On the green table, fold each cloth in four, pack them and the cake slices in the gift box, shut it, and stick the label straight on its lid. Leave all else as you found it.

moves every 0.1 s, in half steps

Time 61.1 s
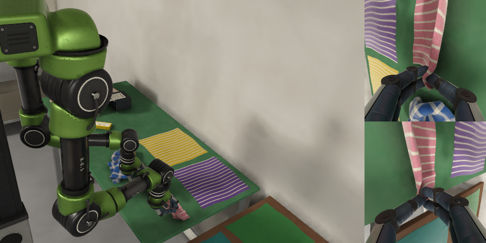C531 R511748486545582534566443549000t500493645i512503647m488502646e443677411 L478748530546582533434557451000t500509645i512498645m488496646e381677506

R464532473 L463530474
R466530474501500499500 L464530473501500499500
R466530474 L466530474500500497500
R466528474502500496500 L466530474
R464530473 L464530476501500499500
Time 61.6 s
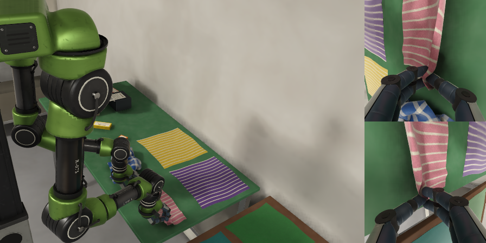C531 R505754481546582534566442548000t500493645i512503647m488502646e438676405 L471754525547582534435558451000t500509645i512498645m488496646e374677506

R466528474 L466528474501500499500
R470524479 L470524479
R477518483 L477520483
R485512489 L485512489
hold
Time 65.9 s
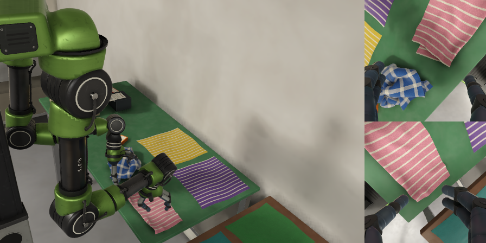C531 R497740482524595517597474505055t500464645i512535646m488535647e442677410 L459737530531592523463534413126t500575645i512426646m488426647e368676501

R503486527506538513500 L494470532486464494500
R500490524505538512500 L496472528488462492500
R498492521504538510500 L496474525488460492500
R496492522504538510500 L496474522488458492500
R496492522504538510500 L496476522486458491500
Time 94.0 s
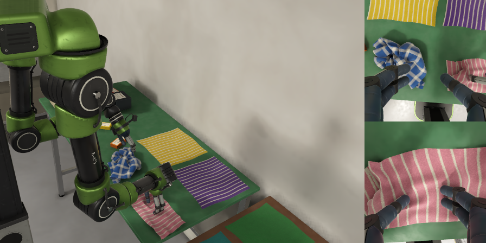C531 R492761504501600500561500421050t500466645i512532646m488533647e454677424 L461719551528594520560500420050t500534645i512468646m488467647e371676496

hold
L499498499
hold
R499500499
R497504497
R499506499
R499506499
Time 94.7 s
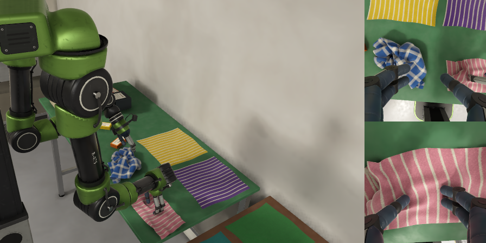C531 R492762504501600500561500421050t500466645i512532646m488533647e454677425 L461719551528594520560500420050t500534645i512468646m488467647e371676496

R499506499
R499508499
R499508499
hold
Rm500499500
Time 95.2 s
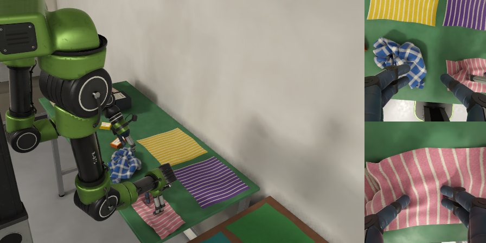C531 R492763504501600500561500421050t500466645i512533646m488533646e454677425 L460719551528594520560500420050t500534645i512468646m488467647e371676496

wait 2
R499506496t500504500i500496500m500495500
R499504496
Rt500504500i500496500
Rt500504500i500496500m500496500
R497506497t500504500i500496500m500496500
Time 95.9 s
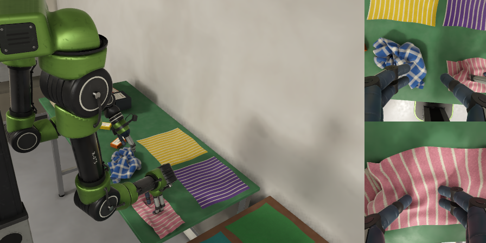C531 R492763504501600500561500421042t500470645i512528646m488529646e454677425 L461719551528594520560500420050t500534645i512468646m488467647e371676496

Rt500504500i500496500m500496500
R497504497t500504500i500496500m500496500
Rt500504500i500496500m500496500
Rt500504500i500496500m500496500
Rt500504501i500496501m500496501
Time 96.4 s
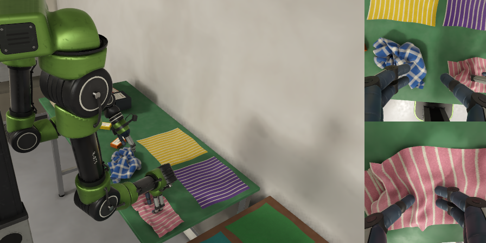C531 R492763504501600500561500421032t500475645i512523646m488524646e454677425 L461719551528594520560500420050t500534645i512468646m488467647e371676496

R499506496t500504501i500496501m500496501
Rt500504500i500496500m500496500
Rt500505500i500494500m500495500
R497506497t500505500i500494500m500495500
R497504497t500504500m500495500
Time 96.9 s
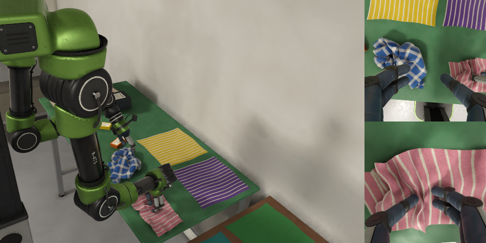C531 R492763504501600500561500421020t500481645i512518647m488518647e454677425 L461719551528594520560500420050t500534645i512468646m488467647e371676496

Rt500505500i500495500m500495500
Rt500505500i500494500m500495500
R496506496t500505500m500495500
Rt500505500i500494500m500495500
Rt500505500i500494500m500495500
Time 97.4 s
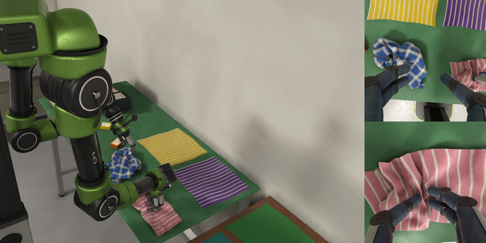C531 R492762504501600500561500421009t500486646i512512647m488512647e454677425 L461719551528594520560500420050t500534645i512468646m488467647e371676496

Rt500505500i500494500m500494500
Rt500503500i500493500m500494500
R497506497t500500499i500493499m500494499
Ri500493499m500493499
R497504497i500493499m500493499
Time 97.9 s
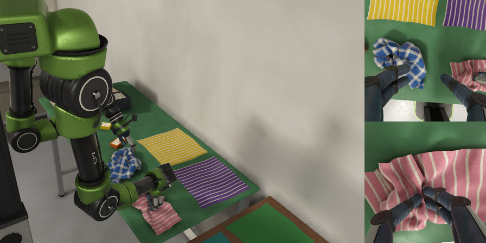C531 R492763504501600500561500421003t500487646i512506647m488507647e454677425 L461719551528594520560500420050t500534645i512468646m488467647e371676496

R497504497
Ri500498499m500499499
Rt500512495i500491495m500491495
R497506497t500523489i500483491m500484491
Rt500529484i500478487m500478488
hold
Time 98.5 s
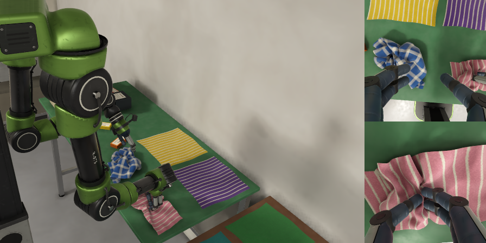C531 R492763504501600500561500421000t500487645i512502646m488503646e454677425 L461719551528594520560500420050t500534645i512468646m488467647e371676496

hold
hold
hold
R497506497t500526485
hold
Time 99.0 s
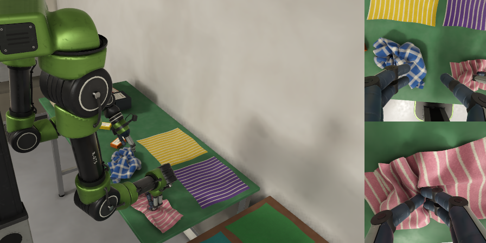C531 R492763504501600500561500421000t500490644i512501646m488503646e454677425 L461719551528594520560500420050t500534645i512468646m488467647e371676496

hold
hold
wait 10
R497490497
R497480497501500499500
R497462497t500524486
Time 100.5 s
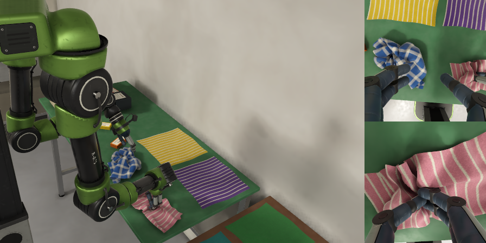C531 R492761504501600501561500421000t500493642i512496644m488502646e454677424 L461719551528594520560500420050t500534645i512468646m488467647e371676496

R497448497502500496500t500520488i500484490
R500438497503500494500i500485491
R500436497
R501434501504500496500
R501434501503500494500
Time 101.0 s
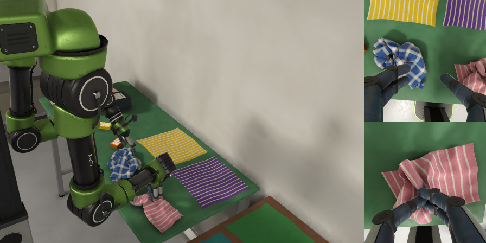C531 R492748504504600503561500421000t500493642i512496644m488502646e451677420 L460719551528594520560500420050t500534645i512468646m488467647e371676496

R500434503503500494500
R501434504503502494500
R503434506506502495500
R503436506506502495500
R503436506503502494500
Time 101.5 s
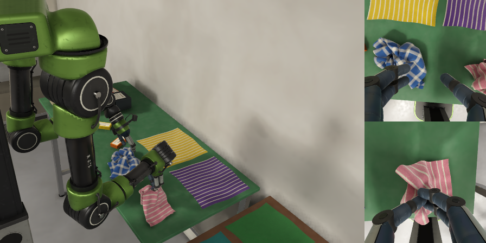C531 R493735505508600506560500420000t500493642i512496644m488502646e449677418 L461719551528594520560500420050t500534645i512468646m488467647e371676496

R501438507503500494500
R503446506
R501458504503500497500
R500474503
hold
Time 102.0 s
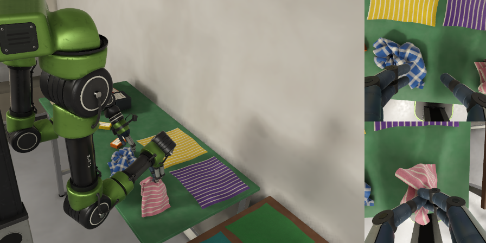C531 R494725507511599508560500420000t500494642i512496644m488502646e449677418 L461719551528594520560500420050t500534645i512468646m488467647e371676496

R499494499
hold
hold
hold
hold
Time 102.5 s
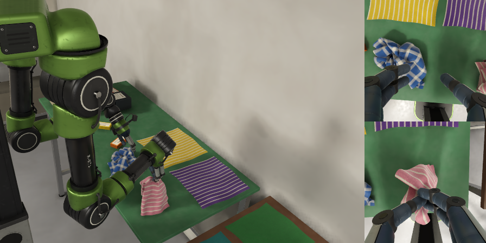C531 R494724507511599508560500420000t500494642i512496644m488502646e449677418 L461719551528594520560500420050t500534645i512468646m488467647e371676496

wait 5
R503500492499500499500
R509502483497500500500 L500498500
R520502471496500501500 L500496503501500499500
R526504463496500501500 L501496504
R529506457493502501500 L501494507
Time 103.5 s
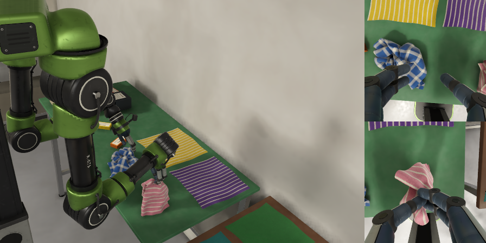C531 R496725504510599506560499420000t500494642i512496644m488502646e448677418 L461719551528594520560500420050t500534645i512468646m488467647e372676496

R530508456492502500500 L501494510
R529514460487502501500 L501492516501500499500
R524522467486500502500 L500492521
R514534482485500498500 L496490531503500497500
R502542496485500495500 L493490536503500497500
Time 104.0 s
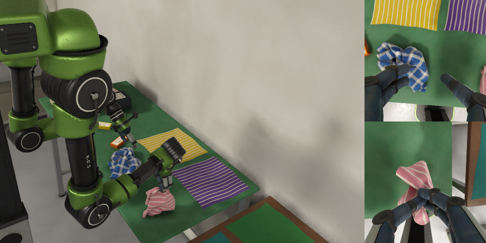C531 R502729496509600498559493420000t500493642i512496644m488502646e449677419 L461718556529593521559500420050t500534645i512468646m488467647e374677497

R490544512485500495500 L491488538504500496500
R482540522486500497500 L490488534
R476532530489502497500 L492488527503500497500
R472528534490502498500 L495490521503500497500
R470522538493500498500 L496490517
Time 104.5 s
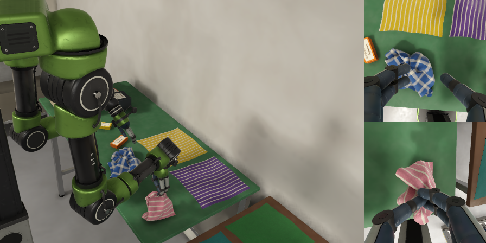C531 R499737500512598488558483420000t500493642i512496644m488502646e452677422 L460715563531592523559500420050t500534645i512468646m488467647e376677499

R468522540493500498500 L497492514503500497500
R468524540493500498500 L495492515
R470524538493500498500 L495490515502500496500
R470526535493500498500 L494490517
R471528537494500497500 L495490518503500497500
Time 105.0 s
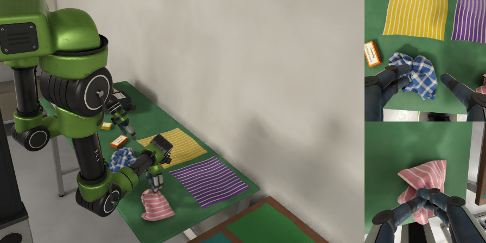C531 R493743508514597482558477422000t500493642i512496644m488502646e455677429 L459714566533591524559500420050t500534645i512468646m488467647e378677500

R472530534 L495490518503500497500
R473532536496500496500 L495490518503500497500
R473532533496500496500 L495490515
R473532533496500496500 L495490515503500497500
R473534533497500497500 L498490515
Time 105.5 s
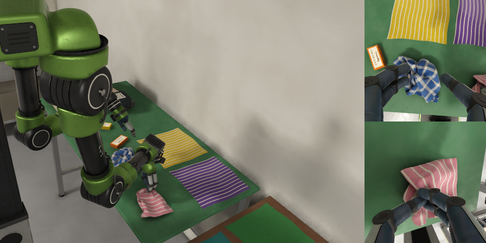C531 R487750516516596478557472423000t500493642i512496644m488502646e456675436 L458712570535590526559500420050t500534645i512468646m488467647e379677501

R475534531497500497500 L498488515502500496500
R475536531497500497500 L499488514502500496500
R476534530497500497500 L501488513504500496500
R479530525 L501488510
R484522518499500499500 L501490507503500497500
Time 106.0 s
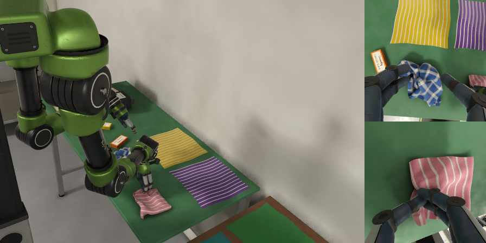C531 R482757523518595475556469423000t500493642i512496644m488502646e457673444 L458710574537589528559500419050t500534645i512468646m488467647e380677502

R490514509
hold
L500498497
hold
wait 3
R502500496
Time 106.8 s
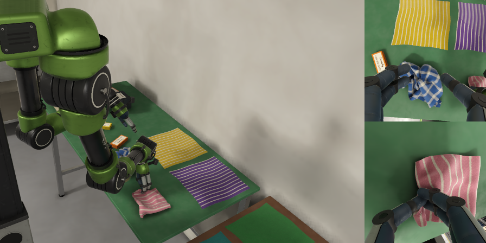C531 R481759524519595475556469423000t500494642i512496644m488502646e457673446 L459709575538588528559500419050t500534645i512468646m488467647e380677502

L500498497
hold
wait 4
R500498497
R502490493503500500500 L500498494
R506478489506498500500 L500496492
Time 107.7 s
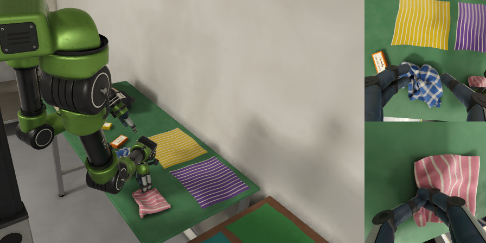C531 R481759524519595475556469423000t500494642i512496644m488502646e457673446 L459709575538588528559500419050t500534645i512468646m488467647e380677503

R512462481510498502500 L499496487
R517450474513498502500 L498494486
R517444468515498502500 L496494484500498500500
R517440468514498501500 L496492484
R517440471514498501500 L496494484
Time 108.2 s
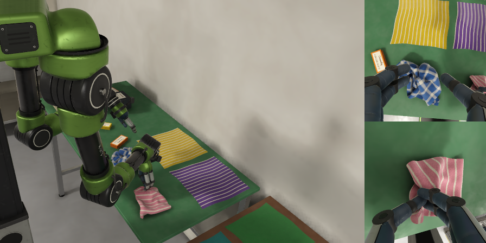C531 R485749519518597485558477422000t500494642i512496644m488502646e455676434 L459708572537588528560500420050t500534645i512468646m488467647e379677501

R517440471514498501500 L496494484
R517440471513500499500 L494494484
R517440468514500498500 L492496483
R516440467513498496500 L492496483
R514442468513498496500 L492496483
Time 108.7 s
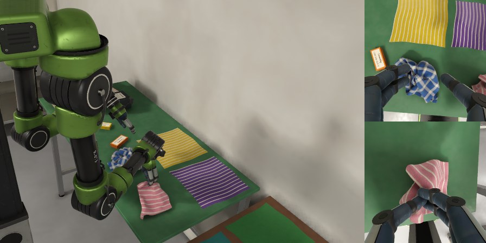C531 R488738514518598494558484420000t500494642i512496644m488502646e451677424 L458707569537588528560500420050t500534645i512468646m488467647e377677499

R513440469511498498500 L491494481
R513440472511500498500 L489494483
R511438474511500498500 L489494483
R509436478513498496500 L491494484
R507436478513498496500 L492494483
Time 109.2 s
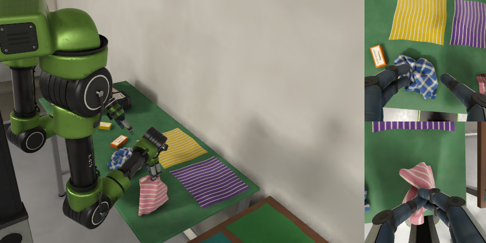C531 R491724508520598504559491420000t500494642i512496644m488502646e448677417 L456706566537588528560500420050t500534645i512468646m488467647e375677496

R507436480512498495500 L492494483
R507436480512500495500 L491492484
R505434482512500495500 L491492484
R504434483513500496500 L491492484
R502436485510498496500 L491492484
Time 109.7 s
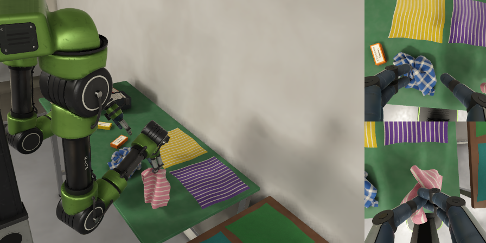C531 R493710505523596514559497419000t500494641i512496644m488502646e445677412 L454705563537588528560500420050t500534645i512468646m488467647e373676493

R501444489509498498500 L492492485
R500456492506500497500 L493492490
R500474494504500499500
hold
hold
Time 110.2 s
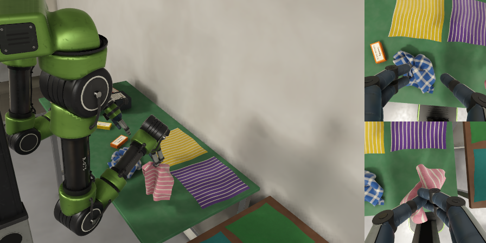C531 R493702503525595518560500420000t500494641i512496644m488502646e444677412 L453704561537588528560500420050t500534645i512468646m488467647e372676492

R499498499
hold
hold
hold
hold
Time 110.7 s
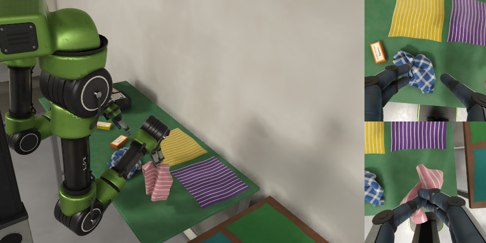C531 R493702503524595518560500420000t500494641i512496644m488502646e444677412 L453704561537588528560500420050t500534645i512468646m488467647e372676492

hold
hold
hold
hold
hold
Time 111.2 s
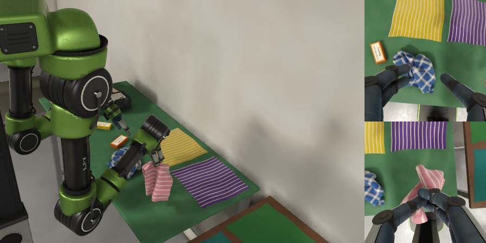C531 R493702503524595518560500420000t500494641i512496644m488502646e444677412 L454704561537588528560500420050t500534645i512468646m488467647e372676492

hold
hold
hold
hold
hold
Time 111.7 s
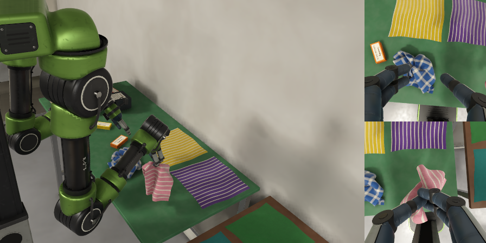C531 R493702503524595518560500420000t500494641i512496644m488502646e444677412 L454704561537588528560500420050t500534645i512468646m488467647e372676492

hold
hold
hold
hold
hold
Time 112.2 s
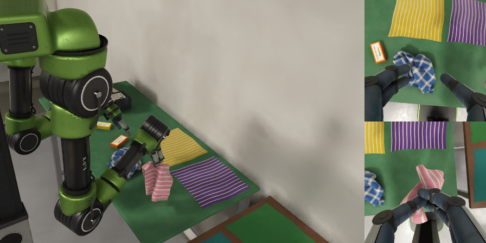C531 R493702503524595518560500420000t500494641i512496644m488502646e444677412 L454704561537588528560500420050t500534645i512468646m488467647e372676492

hold
hold
hold
hold
B500502500
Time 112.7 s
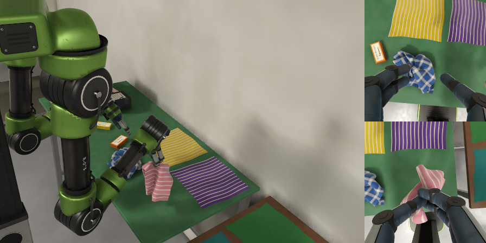C531 R493702503524595518560500420000t500494641i512496644m488502646e444677412 L454704561537588528560500420050t500534645i512468646m488467647e372676492

B500506500
B500510500
L496500501 B500515500
B500520500
B499524500
